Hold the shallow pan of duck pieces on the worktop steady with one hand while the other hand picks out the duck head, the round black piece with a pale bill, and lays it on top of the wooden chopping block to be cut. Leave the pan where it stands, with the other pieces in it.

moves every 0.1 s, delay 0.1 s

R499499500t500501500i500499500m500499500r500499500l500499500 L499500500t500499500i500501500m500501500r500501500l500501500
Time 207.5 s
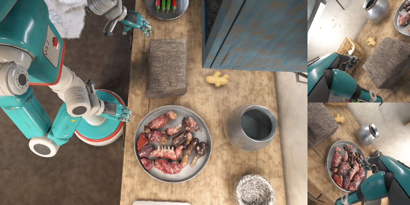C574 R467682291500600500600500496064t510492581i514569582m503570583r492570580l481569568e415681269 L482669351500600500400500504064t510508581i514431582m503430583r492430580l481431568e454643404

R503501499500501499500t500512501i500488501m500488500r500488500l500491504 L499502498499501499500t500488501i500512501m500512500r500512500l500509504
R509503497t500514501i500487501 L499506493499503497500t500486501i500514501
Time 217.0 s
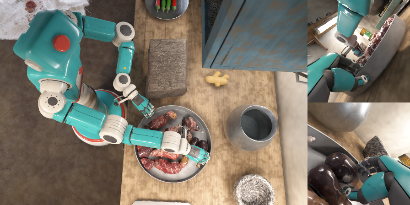C574 R540731263530595493588470463036t510508582i514554583m503554583r492555580l481556572e460707282 L489732299545577454449564557003t510475582i514462584m503462583r491460580l482459572e463717380

Lt501487494i499512496m501508497r501503499l500502500
Rt500505500i500494500m500494500r500494500l501495500 Lt501488495i499513495m501506497
Ri500490500m500490500r500490500l501490500
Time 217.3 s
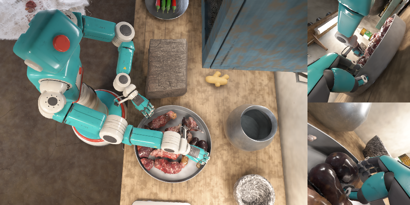C574 R539732263530595493588470463036t510509582i514554583m503554583r492555580l481556572e460708282 L489732299545577454449564557001t510474581i515462584m502464583r492461580l482459572e463717380

Rt500505500i500495500m500495500r500495500 L498500501l500502500
Rt500504500i500494500m500495500r500495500l500497499 Li497511496
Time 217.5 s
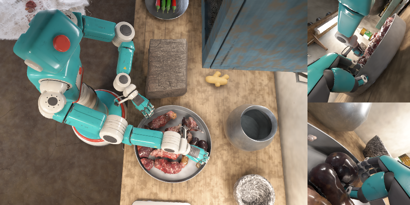C574 R539732263530595493588470463028t510512582i514550583m503549583r492549581l482551573e460708282 L489732299545577454449564557000t510474582i516464584m503464583r492461580l482460572e463717380

Rl500498500 Lt501488495
Rt500505500
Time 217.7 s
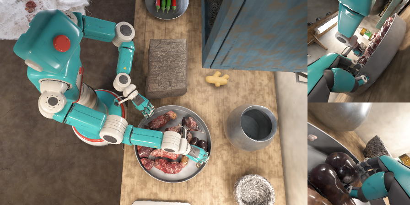C574 R539732263530595493588470463026t510512582i514549583m503547583r492547581l482547572e460708282 L489732299545577454449564557000t510474582i516464584m503464583r492461580l482460572e463717380

Rt500503500r500494500l500494500
Rt501509498i500492498m500497499r500494500l500494500
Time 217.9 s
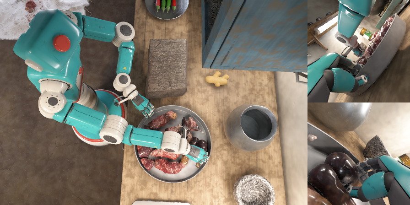C574 R539732263530595493588470463024t509513582i514548584m503545583r492545581l482546572e460708282 L489732299545577455449564557001t510474582i516463584m503464583r492461580l482460572e463717380

Rt502515496i500489497m500495498
Rt502517495i499488497m500495498 Lt502488495i497513495l501503499
